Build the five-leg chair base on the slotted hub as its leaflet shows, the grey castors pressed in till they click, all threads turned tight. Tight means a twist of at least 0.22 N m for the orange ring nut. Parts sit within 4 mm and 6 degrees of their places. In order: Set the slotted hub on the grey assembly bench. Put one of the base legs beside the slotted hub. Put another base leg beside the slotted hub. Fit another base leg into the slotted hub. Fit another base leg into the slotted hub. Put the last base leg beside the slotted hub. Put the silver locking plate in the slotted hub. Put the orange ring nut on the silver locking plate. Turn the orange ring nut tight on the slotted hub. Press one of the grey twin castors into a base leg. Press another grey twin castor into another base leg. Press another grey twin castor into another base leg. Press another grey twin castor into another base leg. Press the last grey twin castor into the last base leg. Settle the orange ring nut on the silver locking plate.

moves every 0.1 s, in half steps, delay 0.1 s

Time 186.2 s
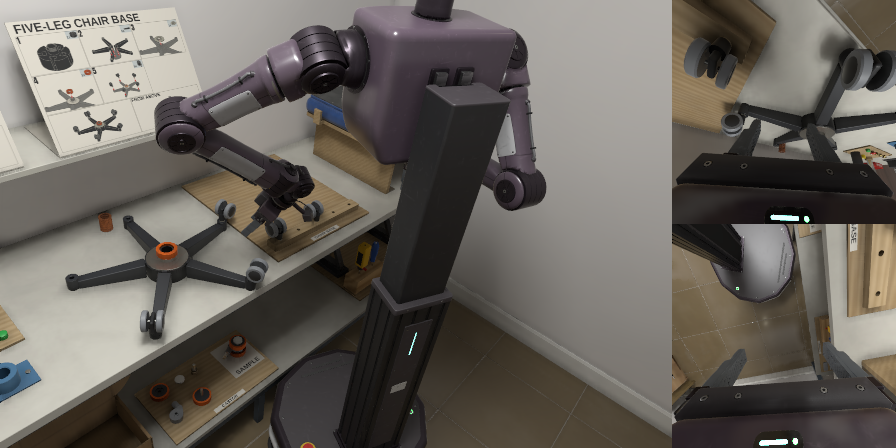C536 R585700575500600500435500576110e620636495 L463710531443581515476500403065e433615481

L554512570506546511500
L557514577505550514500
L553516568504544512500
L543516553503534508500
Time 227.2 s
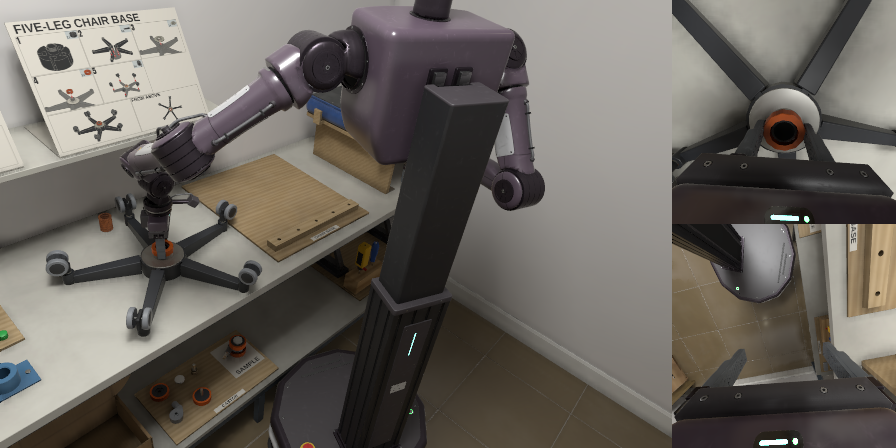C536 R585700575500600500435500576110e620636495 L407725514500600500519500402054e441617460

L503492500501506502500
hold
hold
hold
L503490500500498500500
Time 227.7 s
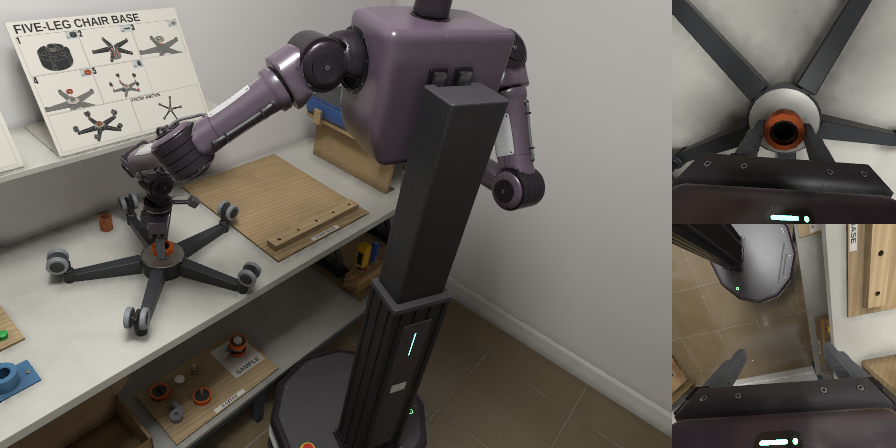C536 R585700575500600500435500576110e620636495 L407726515500600500518500402054e441617460

L503490500500494500500
hold
L503502498500496500516
hold
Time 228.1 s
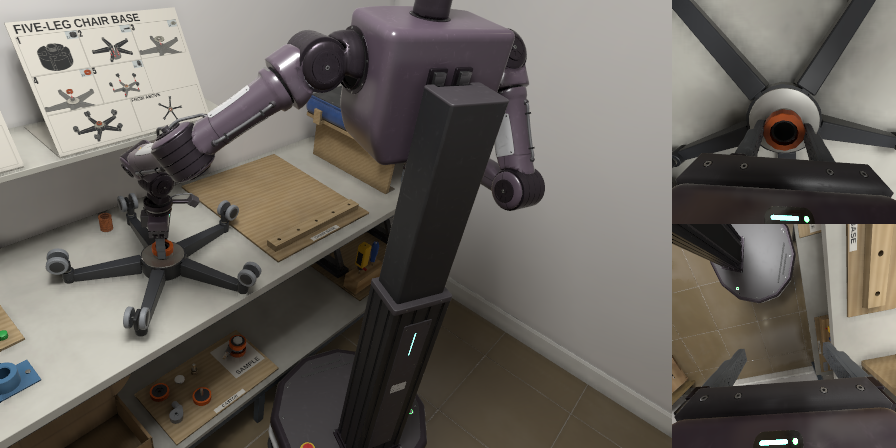C536 R585700575500600500435500576110e620636495 L407726515500600500520500402054e441617460

hold
hold
hold
hold
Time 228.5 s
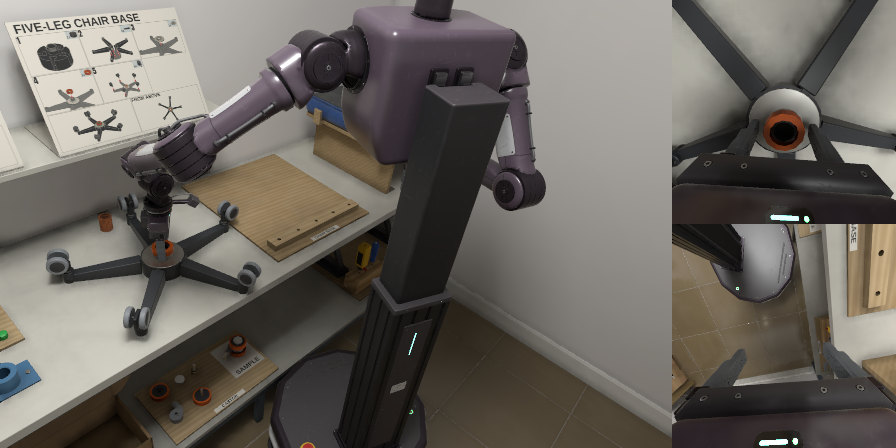C536 R585700575500600500435500576110e620636495 L407726515500600500521500402070e441618460

L503496498
L503480500
L504464499501502502520
L509450493501508502500
L517438482500514500500
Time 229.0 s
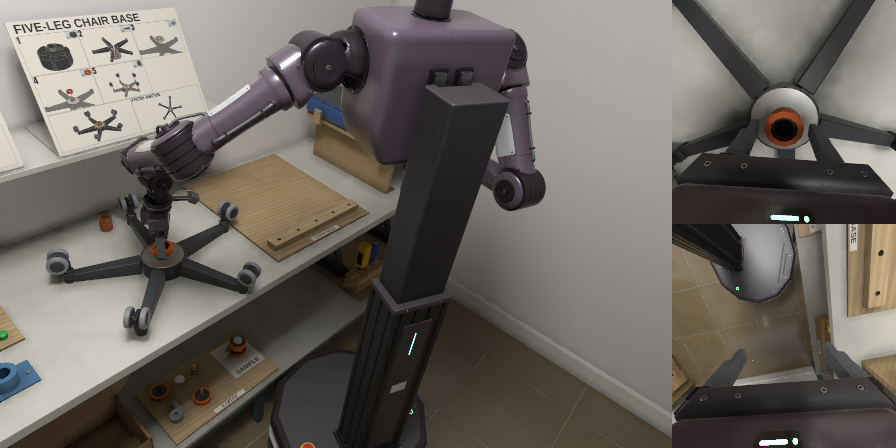C536 R585700575500600500435500576110e620636495 L407722515500600501521501402070e440615458

L524434476498520501500e477424467
L531436471498526501500e472404474
L532442470499528498500e474400482
L531452478500524497500e489432483
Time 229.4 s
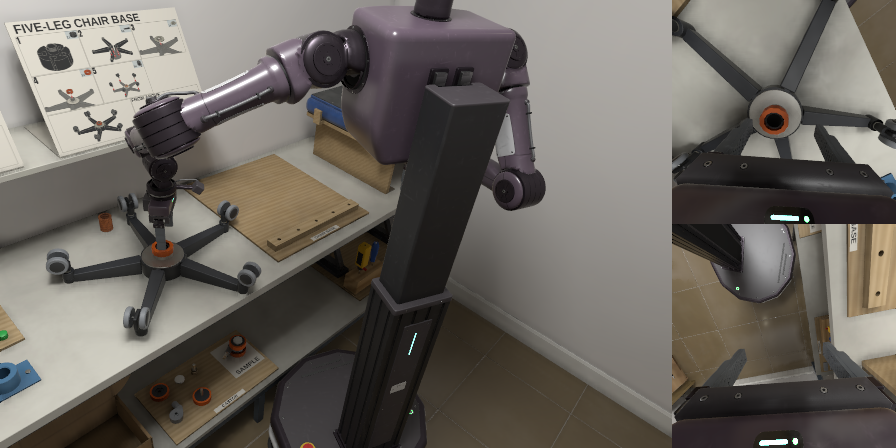C536 R585700575500600500435500576110e620636495 L412709510499600500506500400090e435599452

L528458484502520499500e514480469
L523464480500516500500e528508461
L514472482500512500500e526514468
L509482488500508500500e517512482
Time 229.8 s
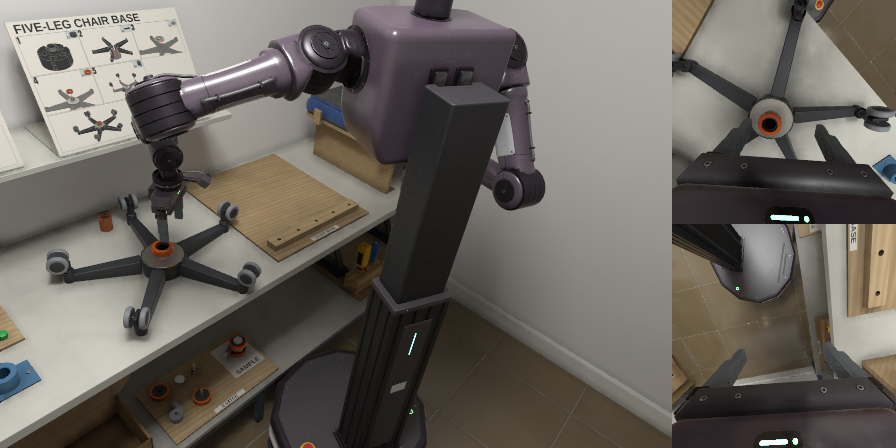C536 R585700575500600500435500576110e620636495 L417699506500600500490500401090e437591445

hold
hold
L502498499
hold
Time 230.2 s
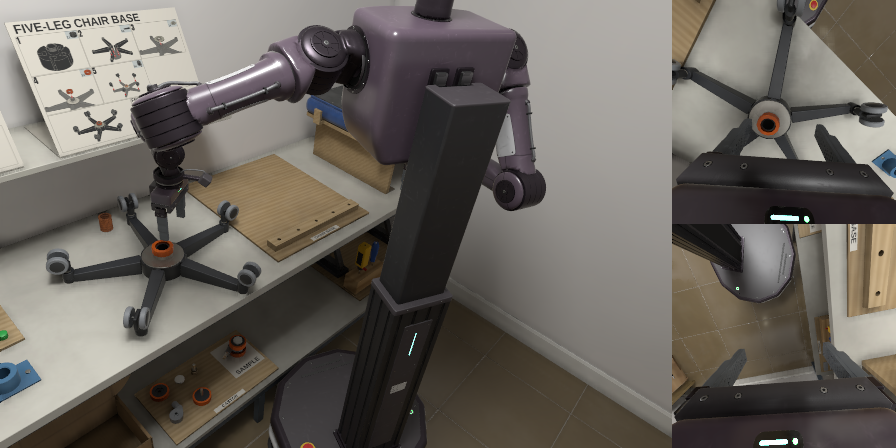C536 R585700575500600500435500576110e620636495 L418697504500600500486500401090e439593443

hold
hold
hold
hold
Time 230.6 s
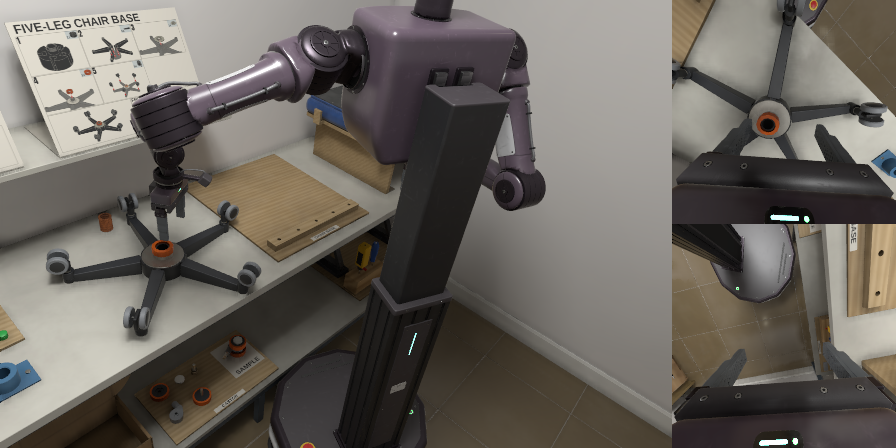C536 R585700575500600500435500576110e620636495 L418697504500600500486500401090e439593442

hold
hold
hold
hold
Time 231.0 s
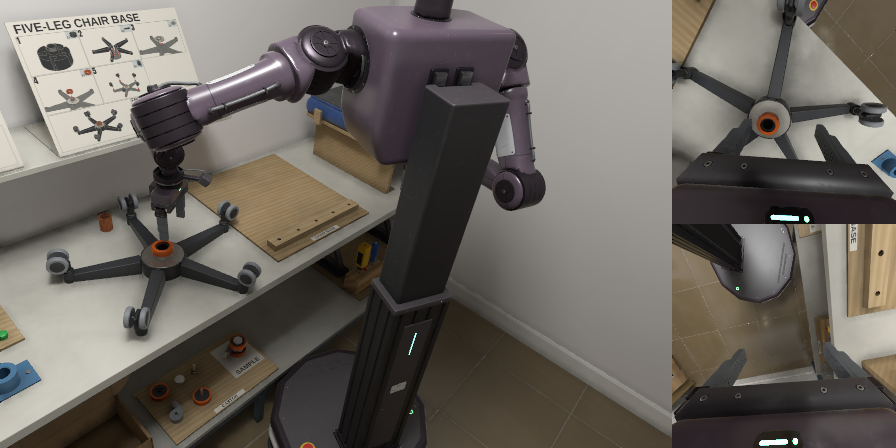C536 R585700575500600500435500576110e620636495 L418697504500600500486500401090e439593442

hold
hold
hold
hold
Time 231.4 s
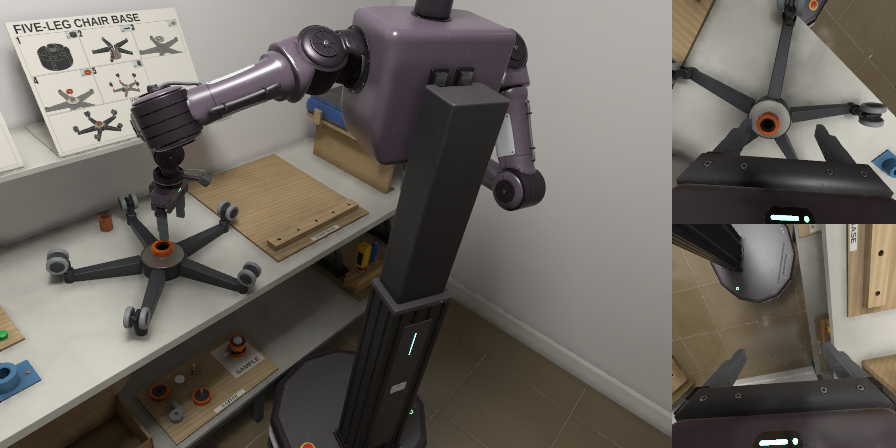C536 R585700575500600500435500576110e620636495 L418697504500600500486500401090e439593442

done
